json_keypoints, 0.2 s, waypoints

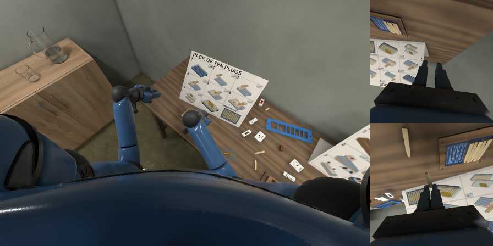R 467 -68 88, 46 -34 -82, 59 81 0, 8. L 561 213 157, 60 -43 -67, 59 81 1, 22. Base. Camera 92 7 789, 44 5 -90, 11 -99 0
{"right": {"points": [411.6, -27.3, 186.8, 458.5, -79.5, 88.5, 475.1, -56.9, 88.4]}, "left": {"points": [488.5, 264.6, 238.1, 573.0, 229.9, 157.5, 548.4, 195.9, 157.2]}, "base": [0.0, 0.0, 0.000]}

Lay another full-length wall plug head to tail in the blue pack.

{"right": {"points": [430.6, 18.8, 178.2, 478.0, -32.2, 79.5, 493.9, -10.4, 79.6]}, "left": {"points": [488.2, 264.3, 238.2, 572.8, 229.8, 157.6, 548.1, 195.7, 157.4]}}
